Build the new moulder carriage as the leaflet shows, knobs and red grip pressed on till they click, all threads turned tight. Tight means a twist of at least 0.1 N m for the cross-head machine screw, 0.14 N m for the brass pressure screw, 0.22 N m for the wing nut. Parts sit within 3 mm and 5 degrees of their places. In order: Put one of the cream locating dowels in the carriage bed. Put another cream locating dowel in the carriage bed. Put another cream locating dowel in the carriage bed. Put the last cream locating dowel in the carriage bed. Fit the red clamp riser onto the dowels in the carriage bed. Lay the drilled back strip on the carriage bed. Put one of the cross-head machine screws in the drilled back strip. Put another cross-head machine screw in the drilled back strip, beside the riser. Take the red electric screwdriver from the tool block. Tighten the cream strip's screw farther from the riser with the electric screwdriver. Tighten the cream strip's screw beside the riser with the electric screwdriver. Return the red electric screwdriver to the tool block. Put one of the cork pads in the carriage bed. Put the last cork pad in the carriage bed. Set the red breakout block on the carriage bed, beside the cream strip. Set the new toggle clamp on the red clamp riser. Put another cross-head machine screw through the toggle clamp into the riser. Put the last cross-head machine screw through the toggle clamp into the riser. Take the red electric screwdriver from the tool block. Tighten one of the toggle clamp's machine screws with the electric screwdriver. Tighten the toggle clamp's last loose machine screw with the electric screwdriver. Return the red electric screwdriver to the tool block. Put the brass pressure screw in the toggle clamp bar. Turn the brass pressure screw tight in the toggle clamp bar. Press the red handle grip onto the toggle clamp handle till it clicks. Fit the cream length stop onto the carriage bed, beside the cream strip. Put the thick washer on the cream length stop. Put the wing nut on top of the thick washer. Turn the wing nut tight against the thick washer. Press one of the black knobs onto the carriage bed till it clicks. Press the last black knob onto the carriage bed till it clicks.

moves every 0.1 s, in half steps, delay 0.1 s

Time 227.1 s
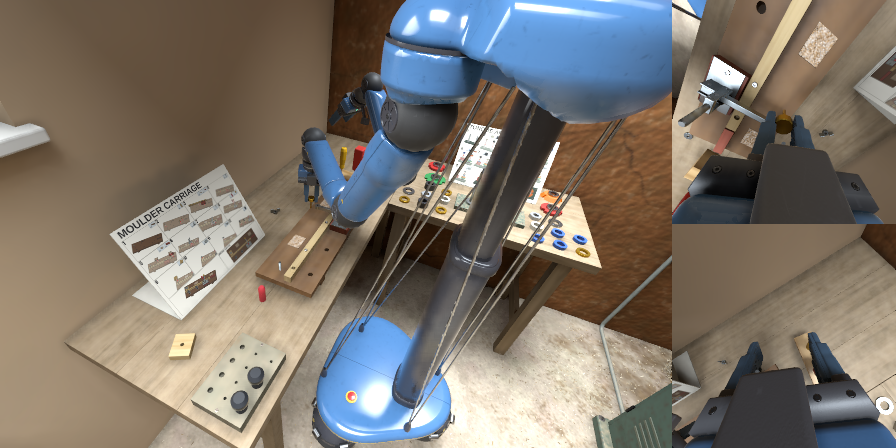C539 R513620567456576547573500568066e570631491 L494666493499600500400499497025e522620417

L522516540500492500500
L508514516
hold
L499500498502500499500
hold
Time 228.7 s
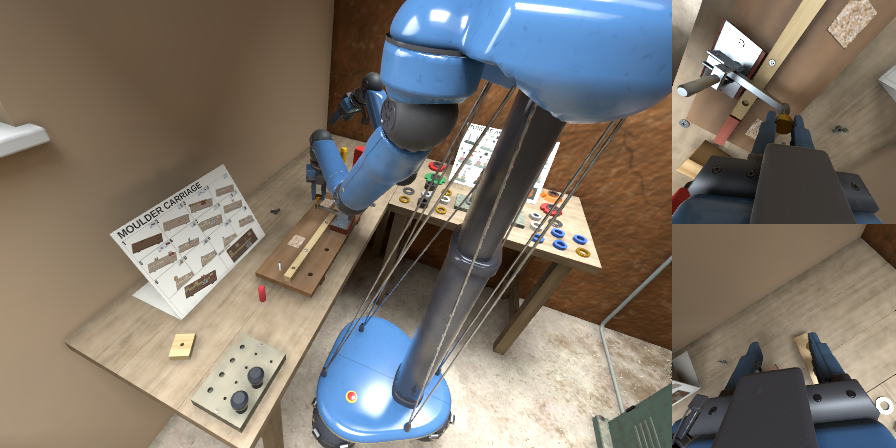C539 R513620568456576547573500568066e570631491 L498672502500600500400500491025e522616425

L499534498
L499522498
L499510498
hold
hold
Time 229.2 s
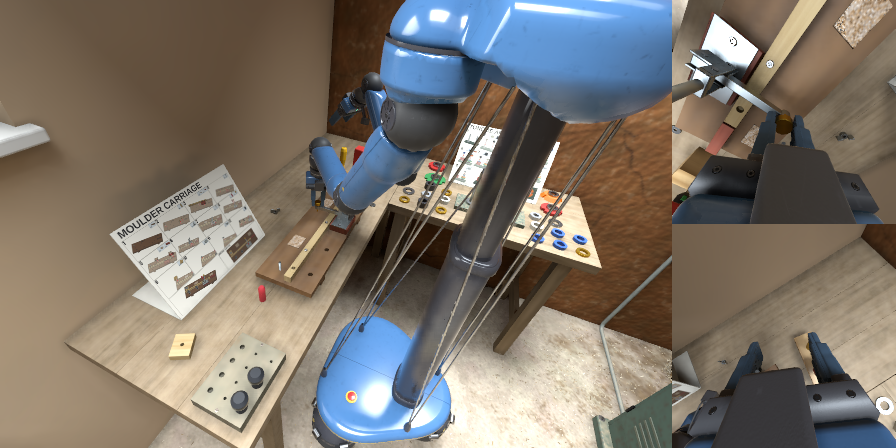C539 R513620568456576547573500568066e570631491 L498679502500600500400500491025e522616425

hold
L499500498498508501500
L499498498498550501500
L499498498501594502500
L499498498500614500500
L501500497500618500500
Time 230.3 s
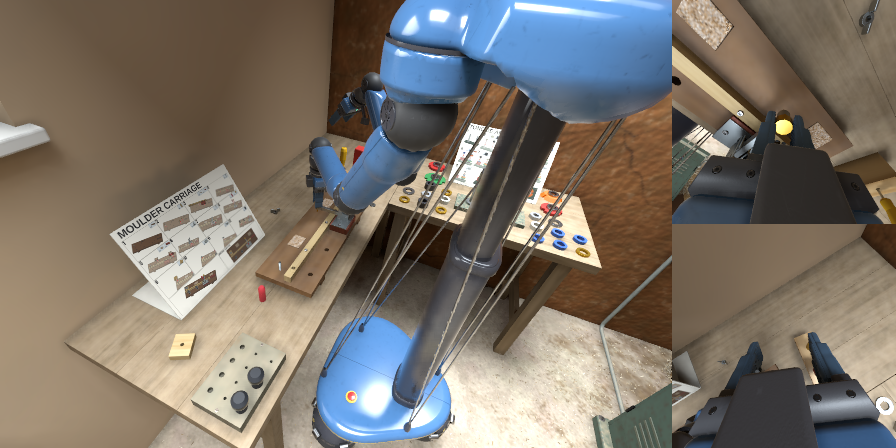C539 R513620568456576547573500568066e570631491 L498679502500600500484500599024e522616426

L501500497498616501500
L501500497500618500500
L501500497500618500500
L501500497498616501500
L501500497498616501500
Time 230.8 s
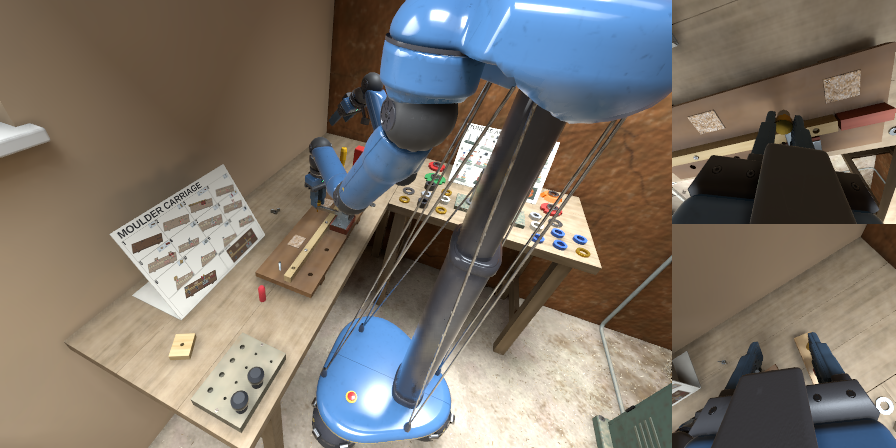C539 R513620568456576547573500568066e570631491 L498679502500600500583500556024e522616426

L500500496498616501500
L500500496498616501500
L500500496498618501500
L500500496498618501500
L500500496498616501500
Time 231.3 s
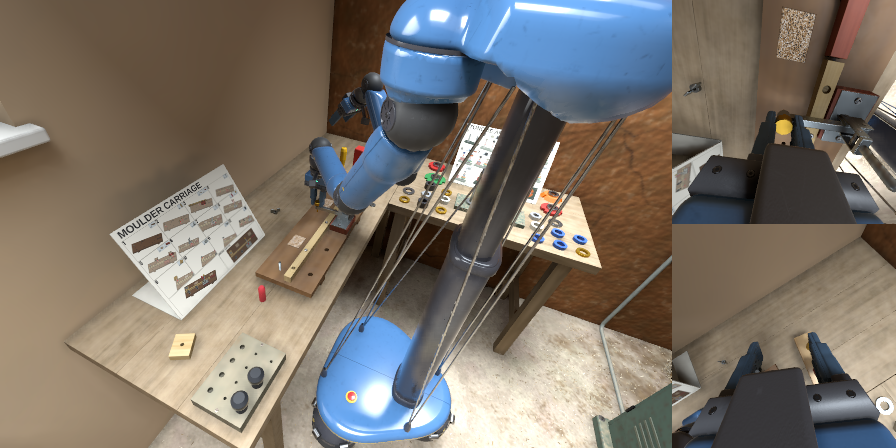C539 R513620568456576547573500568066e570631491 L498679502500600500587500450024e522616425

L500500496498616501500
L498500496498616501500
L498500496498616501500
L499500498500616500500
L499498498500616500500
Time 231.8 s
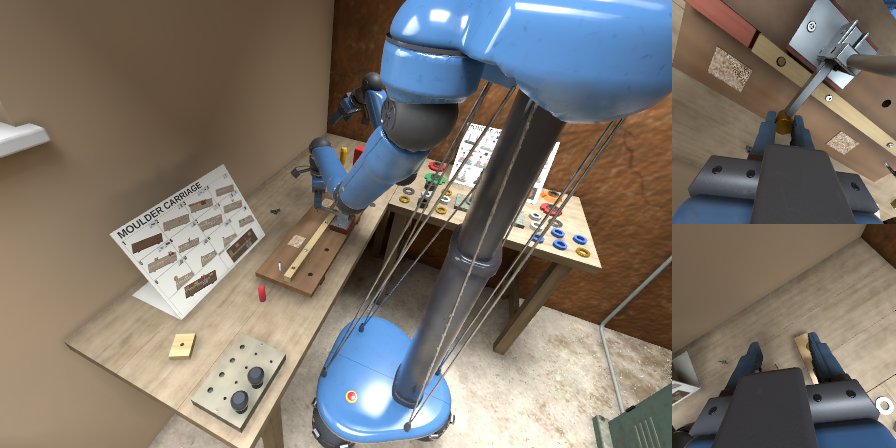C539 R513620568456576547573500568066e570631491 L498679502500600500492500400024e522616426

L499498498500616500500
L499498498500608500500
L499498498500566500500
L499498498500522500500
hold
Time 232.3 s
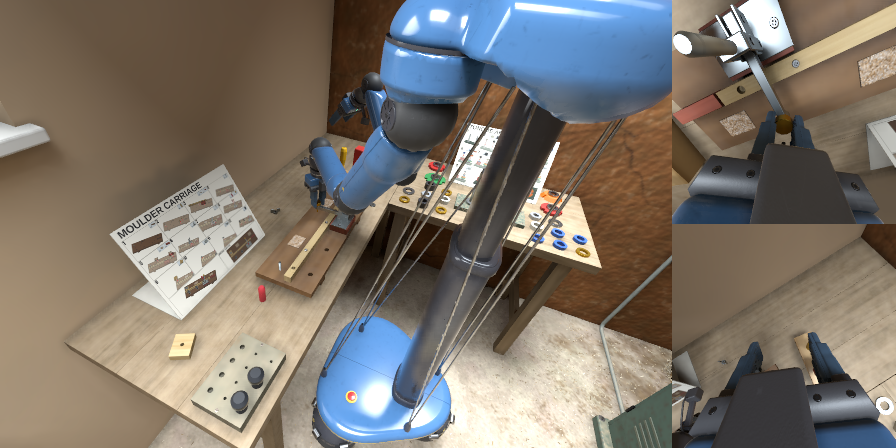C539 R513620568456576547573500568066e570631491 L498679502500600500414500448024e522616426

hold
L499498498500500500510
L499498498500500500509
hold
hold
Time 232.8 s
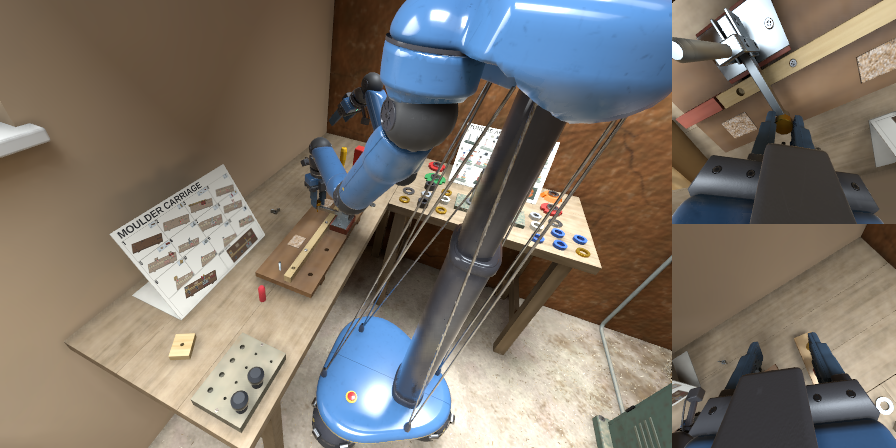C539 R513620568456576547573500568066e570631491 L498679502500600500413500451024e522616426

hold
hold
L500500500500490500500
L500500500500448500500
L501500502500406500500
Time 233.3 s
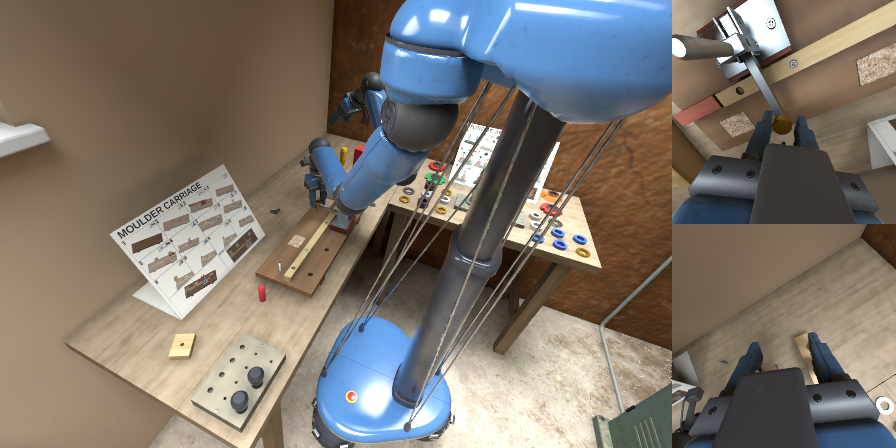C539 R513620567456576547573500568066e570631491 L498679501500600500418500443033e522616425

L500500500500388500500
L500498500501384502500
L502498499501384502500
L502500499500384500500
L500500500500382500500
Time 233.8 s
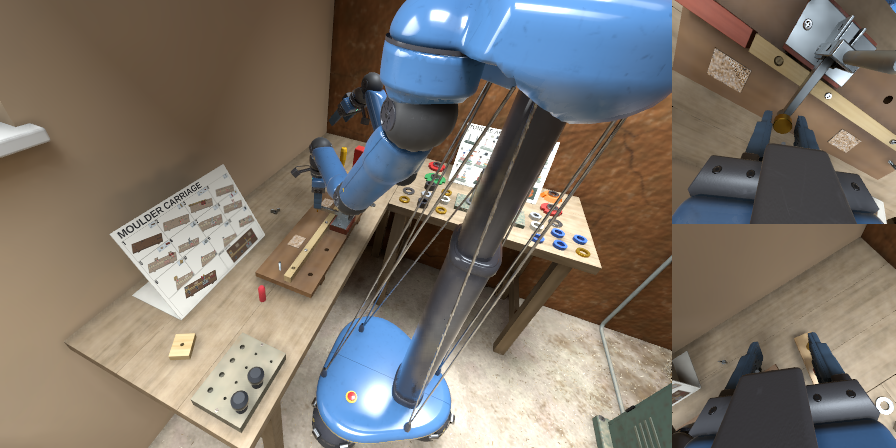C539 R513620567456576547573500568066e570631491 L498679501500600500512500401033e523616425

L500498500500384500500
L500498500500384500500
L500500500500384500500
L500500500500384500500
L500498500500384500500
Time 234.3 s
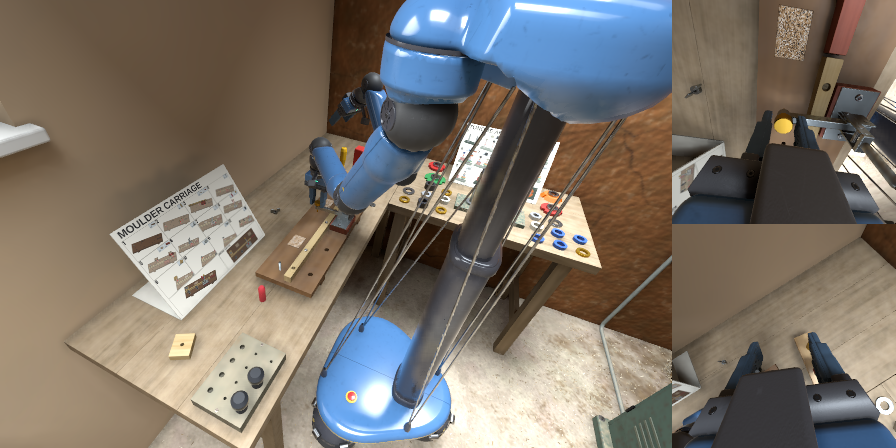C539 R513620567456576547573500568066e570631491 L498679502500600500595500468033e522616426

L500498500500384500500
L500500500500382500500
L500500500500382500500
L500498500501384502500
L501498497501384502500
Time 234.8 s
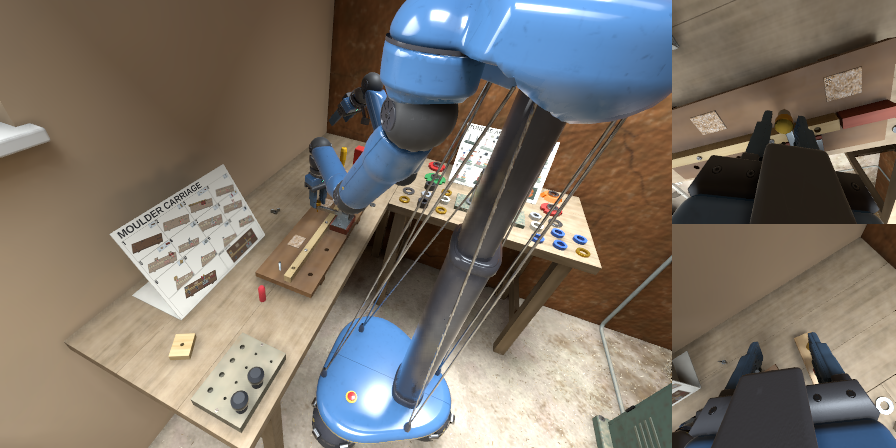C539 R513620567456576547573500568066e570631491 L498679502500600499570501572033e522615426

L501500497502384499500
L500500500502384499500
L500500500500384500500
L500500500500384500500
L500500500500384500500
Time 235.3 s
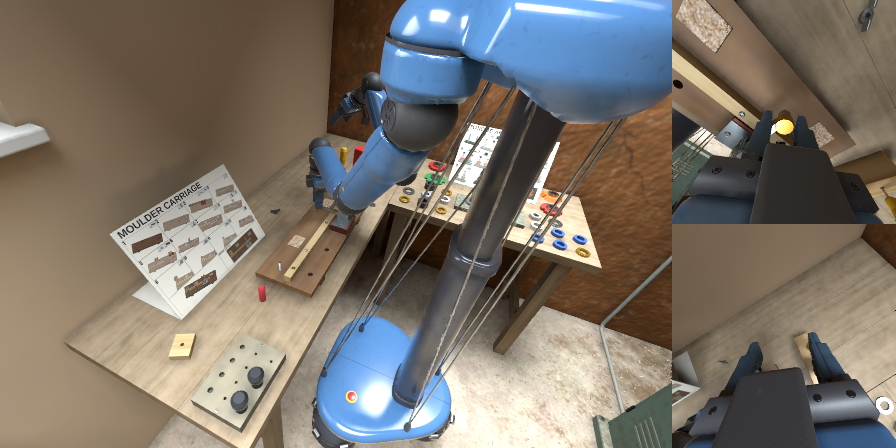C539 R513620567456576547573500568066e570631491 L498679501500600500466500594033e522616426

L500498500501384502500
L500498500501384502500
L502500499500382500500
L500500500500392500467
L500498500500434500500
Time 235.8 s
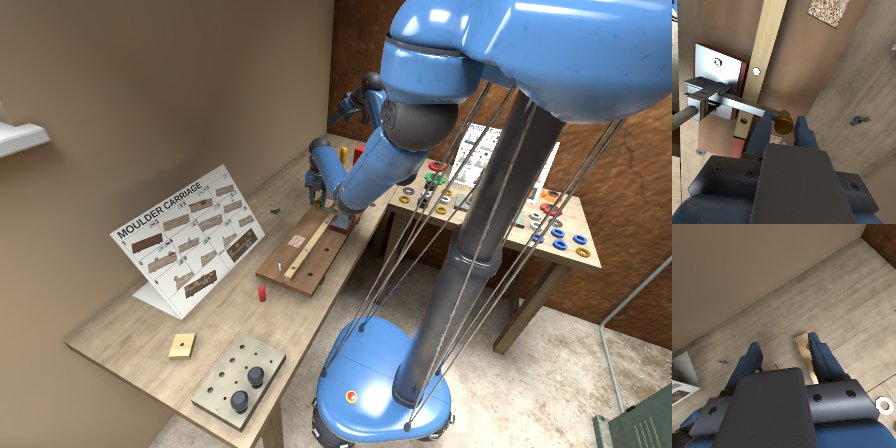C539 R513620567456576547573500568066e570631491 L498679501500600500401500510033e522616426

L500498500500478500500
hold
hold
hold
L500500500500508500500
L500500500500550500500
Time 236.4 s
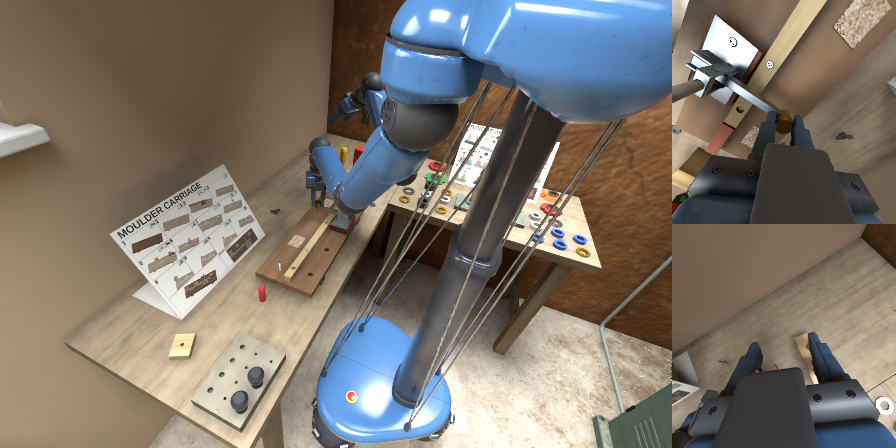C539 R513620567456576547573500568066e570631491 L498678502500600500400500491024e522616426

L500500500500594500500
L500500500500612500500
L502500499500616500500
L502500499500616500500
L502500499499616498500
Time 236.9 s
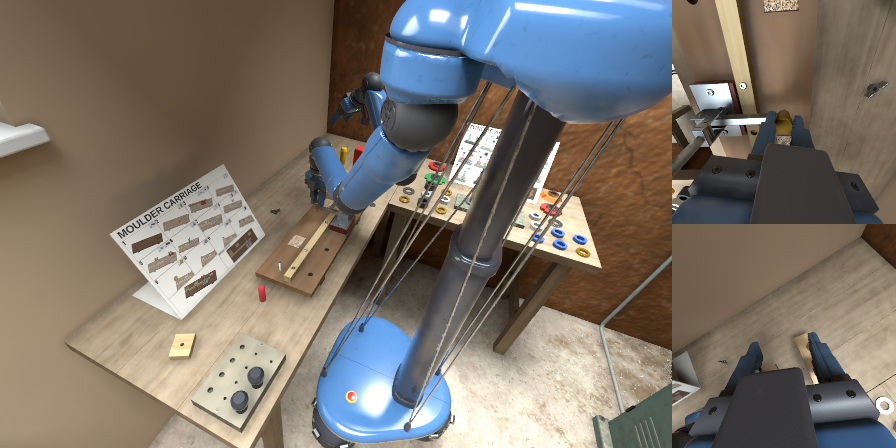C539 R513620567456576547573500568066e570631491 L498678502500600500426500567024e522616426

L502500499499618498500
L501500497500616500500
L501500497498616501500
L503500496497616499500
L503500496497616499500
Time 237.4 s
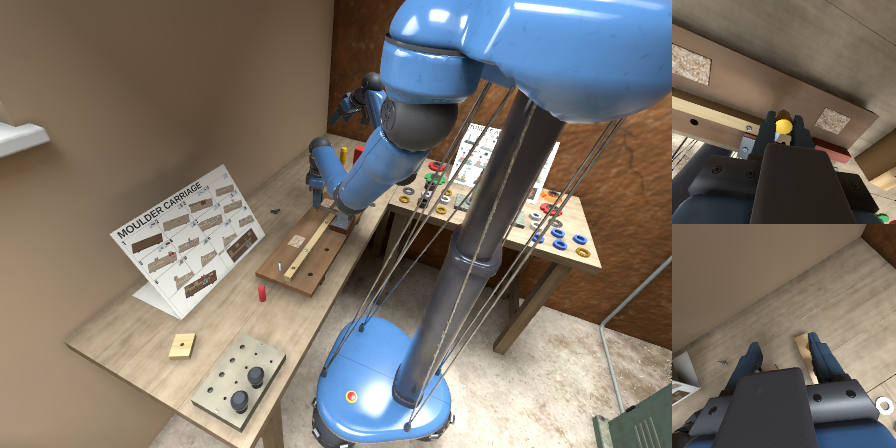C539 R513620568456576547573500568066e570631491 L498678502500600500529500596024e522616426

L503500496498616501500
L503500496498618501500
L502500495497618499500
L500500496498616501500
L500500496498616501500
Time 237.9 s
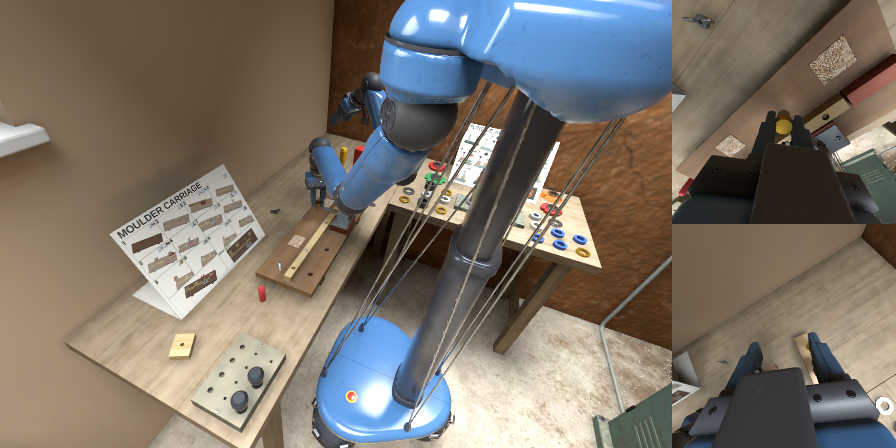C539 R513620568456576547573500568066e570631491 L498678502500600501599500515024e522616426

L500500496498616501500
L500500496498616501500
L500500496498616501500
L498500496498616501500
L498500496498616501500
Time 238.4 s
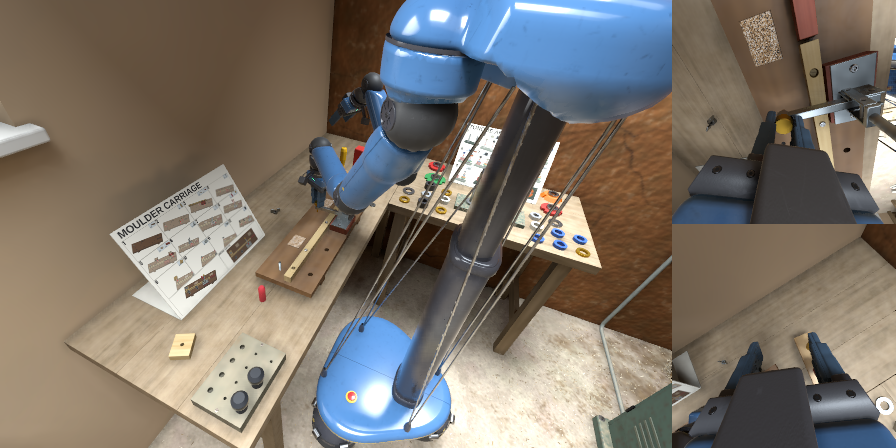C539 R513620568456576547573500568066e570631491 L499679502500600500557500418024e522616426

L498500496499618503500
L498500496499616503500
L498500496500616500500
L499500498500616500500
L499500498498608501500
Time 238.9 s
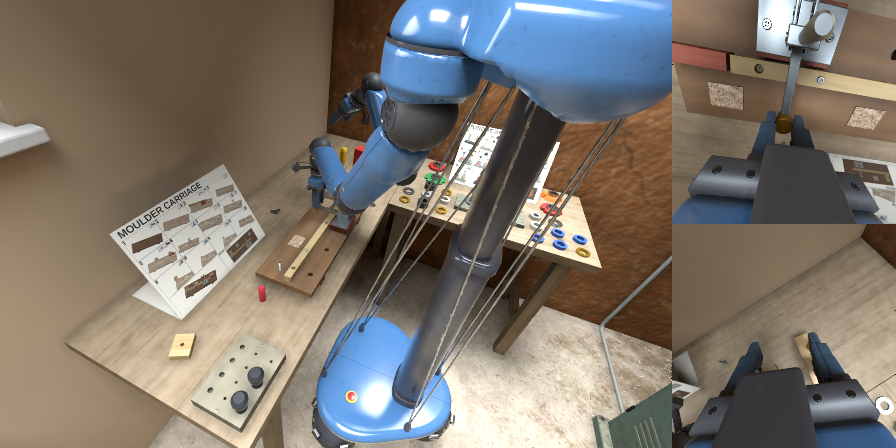C539 R513620568456576547573500568066e570631491 L499679502500600500450500413024e522616425

L499500498500566500500
L499500498500522500500
hold
hold
L499500498500500500510
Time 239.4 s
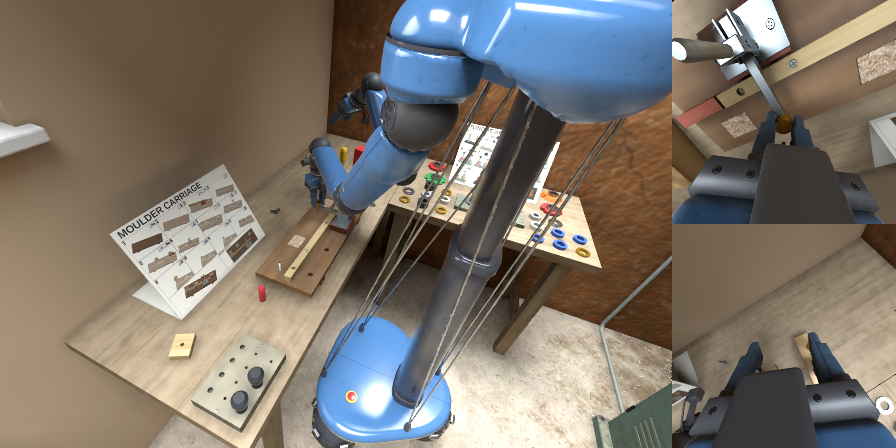C539 R513620568456576547573500568066e570631491 L498679502500600500414500450024e522616425

L499500498500500500509
hold
hold
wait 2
L500500500500492500500
L501500502500450500500
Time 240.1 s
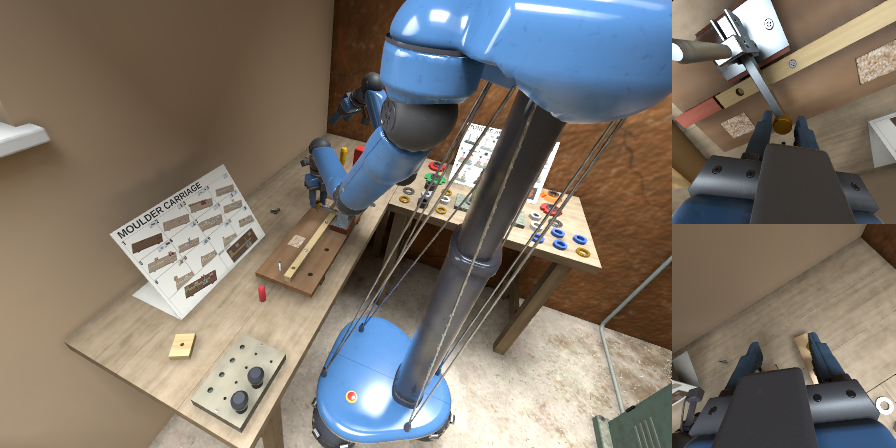C539 R513620567456576547573500568066e570631491 L498679501500600500414500450033e522616425

L501498502500406500500
L500498500500388500500
L500498500500384500500
L500500500500384500500
L500500500500384500500
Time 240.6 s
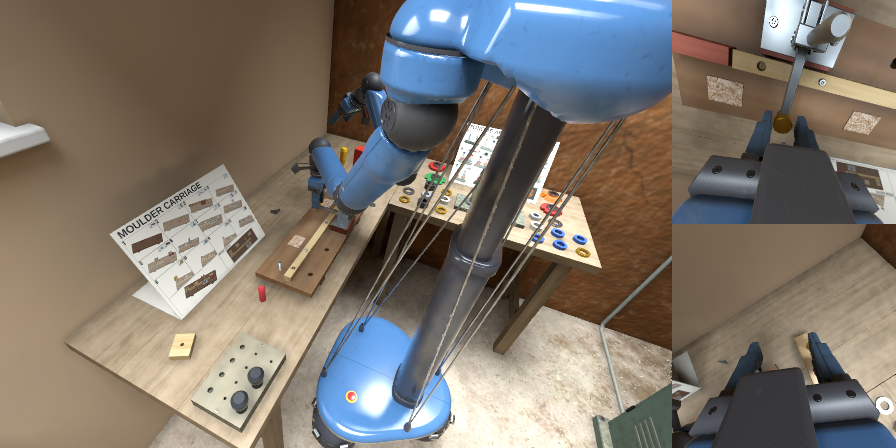C539 R513620567456576547573500568066e570631491 L498679501500600500467500405033e522616425

L500498500500384500500
L500498500500384500500
L502500499498382501500
L502500499498382501500
L500498500501384502500
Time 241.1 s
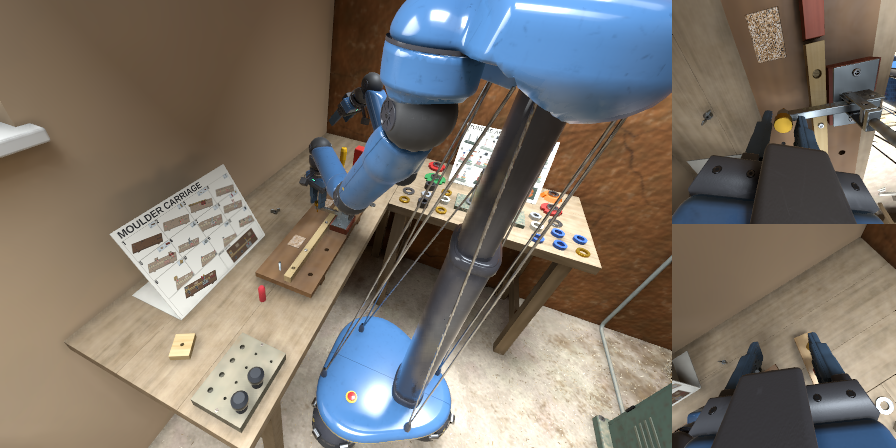C539 R513620567456576547573500568066e570631491 L498679501500600500579500438033e522616426

L500498500501384502500
L500500500500384500500
L500500500502384499500
L500500500502384499500
L499500498500384500500
